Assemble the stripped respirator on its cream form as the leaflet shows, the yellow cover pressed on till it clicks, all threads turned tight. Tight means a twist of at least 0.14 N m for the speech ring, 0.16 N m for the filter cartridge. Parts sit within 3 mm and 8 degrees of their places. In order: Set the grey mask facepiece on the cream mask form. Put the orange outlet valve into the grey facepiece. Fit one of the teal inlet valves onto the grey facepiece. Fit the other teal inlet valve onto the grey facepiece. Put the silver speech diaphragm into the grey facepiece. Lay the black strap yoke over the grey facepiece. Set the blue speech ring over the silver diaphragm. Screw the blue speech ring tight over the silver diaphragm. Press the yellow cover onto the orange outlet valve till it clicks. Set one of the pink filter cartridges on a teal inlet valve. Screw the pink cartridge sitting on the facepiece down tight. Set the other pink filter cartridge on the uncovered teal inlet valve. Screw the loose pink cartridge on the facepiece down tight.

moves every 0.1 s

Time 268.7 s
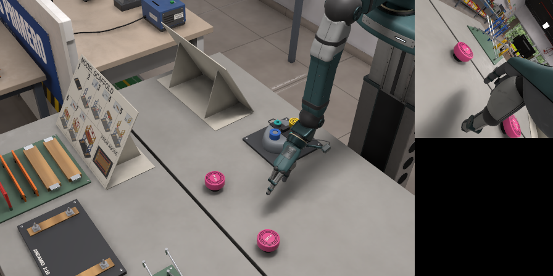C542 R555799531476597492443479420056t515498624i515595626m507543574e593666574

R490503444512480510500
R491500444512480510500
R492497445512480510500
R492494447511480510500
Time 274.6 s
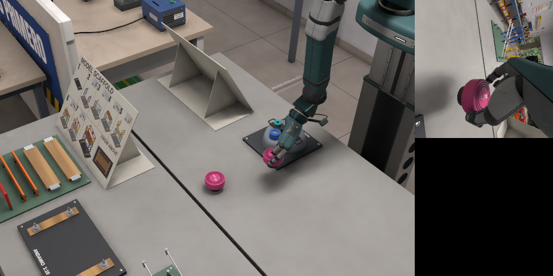C542 R556790563458589515462498408039t515511624i515586626m507544563e587654582

R506491552501509500500
R507490551501509500500
R508490551501509501500
R508489551501509502500
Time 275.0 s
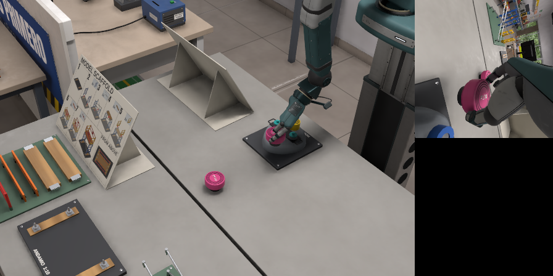C542 R560785585459589521450498414039t515511624i515586626m507544563e581651592

R508490551502509501500
R509491551502509501500
R509493549502510501500
R508498544502509501500
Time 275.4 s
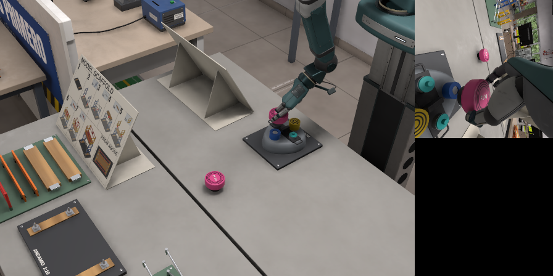C542 R564782606462588529438499422039t515511624i515586626m507544563e575649605

R507503538503508501500
R505510527502506501500
R502514516t499515498m500501499
R501510508501502500500
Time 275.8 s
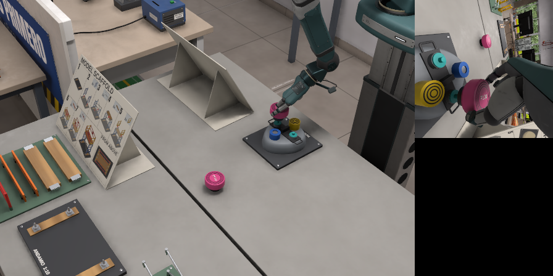C542 R566786616463586534432500426040t515511624i515586626m507545563e571656613

hold
hold
R500500501
hold
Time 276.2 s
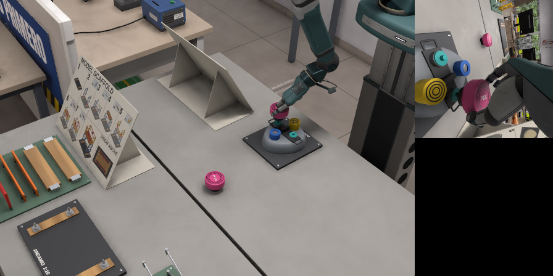C542 R566786616463586534432500427040t514511624i515586626m507545562e571657614

R499505500
R499510499t501515499
R500512499
R500512500
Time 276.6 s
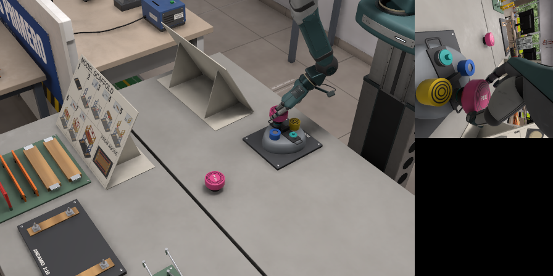C542 R566791616463587534432500427040t514511624i515586626m507545562e571660614

R500512500
R500510500499501500500
R500505500497503498500
R499501500496505496500
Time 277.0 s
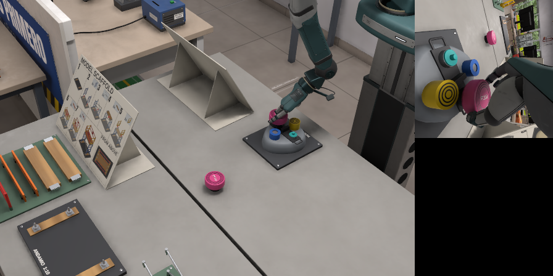C542 R566794616466588533430499429040t513511624i515586626m507545562e570664614

R498501501495507495500t503516499
R498500501495507495500
R499500501495507495500
R499501501495507495500
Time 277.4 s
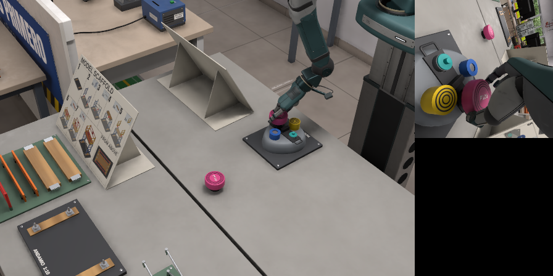C542 R566794616476592529422500437040t514511624i515586626m507545562e570661615

R499501501495507496500
R498501501495508496500
R498501501495508496500
R499501501495508497500
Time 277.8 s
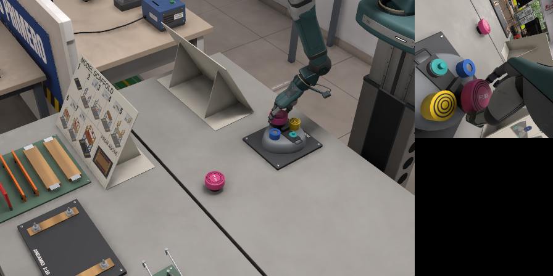C542 R566794616484596525416500446040t515511624i515586626m507545562e570658617

R499501501495507497500
R499501501495508496500
R499501501493511496500
R499501501491513496500
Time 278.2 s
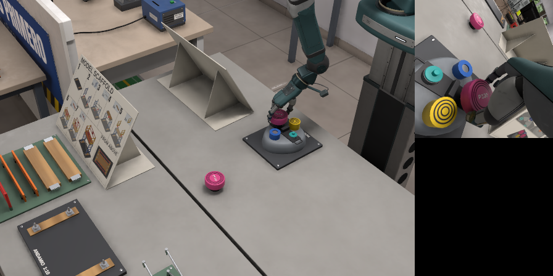C542 R566794616492598517409500459040t515511624i515586625m507545562e570657618

R498501502490515496500
R499501502490515496500
R499501502490515497500
R499501502491514498500
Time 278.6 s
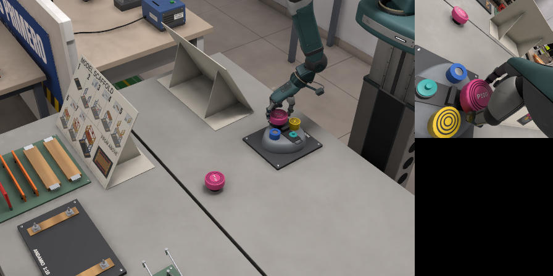C542 R566794617499600505403500477040t515511624i515586625m507545562e570656620

R499501501494508499500
R500501501498503500500
hold
R500501500
R500500500
hold
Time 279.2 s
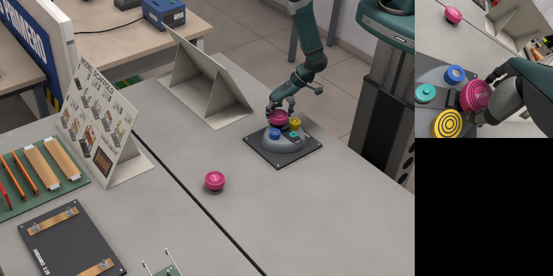C542 R566794617500600500401500484040t515511625i515586626m507545562e570656621

hold
hold
R500500500
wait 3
Rt501515498i501486499
Rt500507500i500493500
Rt500499500i500501500
R499501500t500498500i500502500
Rt500496500i500504500
Rt500490500i500509500m500499503
Rt500489500i500506500m500498507
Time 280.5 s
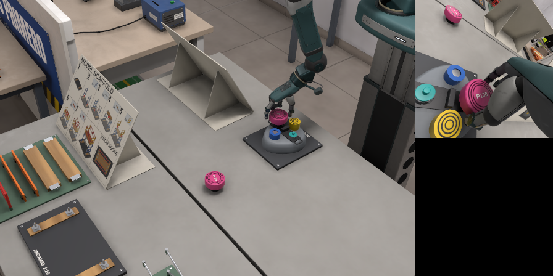C542 R565794617500600500401500485051t515503625i515594626m507545564e570656621

Rt500493500m500499508
Rt500498500m500499507
R500499500t500501500m500500505
R500498501
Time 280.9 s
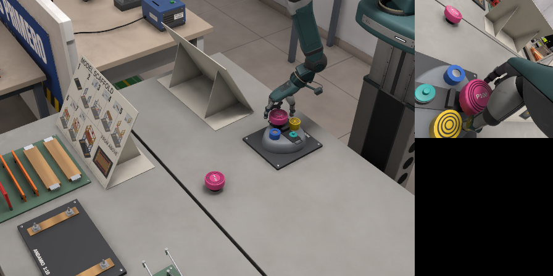C542 R565794617500600500401500485055t515499625i515594625m507543572e570656621

R500494501m500500502
R500488500
R502486500502498497500
R503489499504495492500
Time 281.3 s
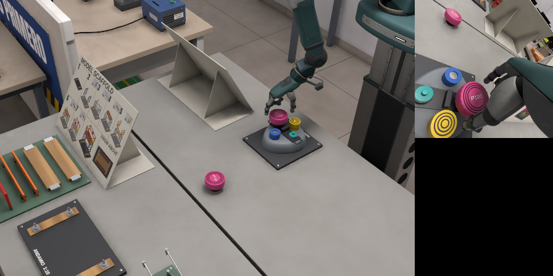C542 R566789617503600502402503482055t515499625i515594625m507543574e571651622

R505491499506492486500
R507491498508489481500
R509490498509487477500
R510490498508486475500
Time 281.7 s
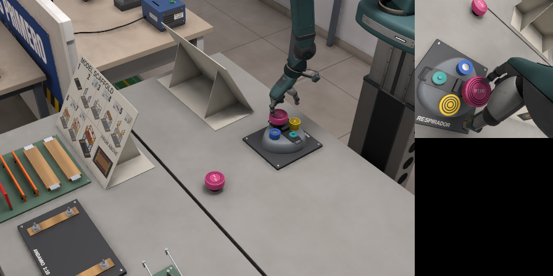C542 R571785617530594517411534469055t515499625i515594625m507543574e574639620

R510490498507486476500
R510491498506486476500
R507495498504489482500
R502500498
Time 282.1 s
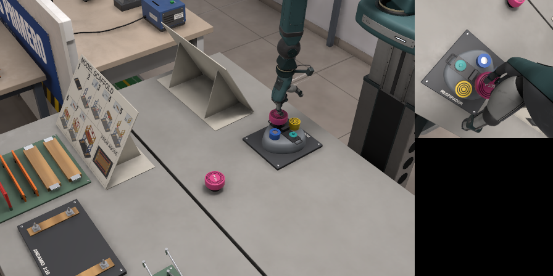C542 R575781617550581531431559459055t515499625i515595625m507543574e577634618

R500504500
R500506501
R500505500500500500500
hold
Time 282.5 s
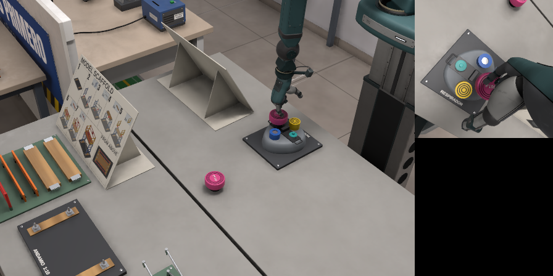C542 R575783617550581531431559458053t515499625i515591626m507543574e576636618

hold
R501503501500502499500i500505499
R500502498500511499500
R498502496500521499500i500506499
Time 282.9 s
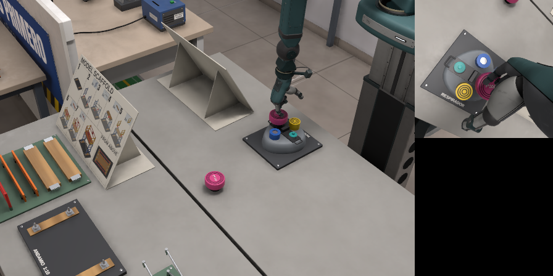C542 R575783616552581528428559463053t515499625i515590626m507543574e576636618

R497502494500525499500i500507499
R497502493500528499500i499509499
R494502491500538499500
R491502490500548500500i500510499
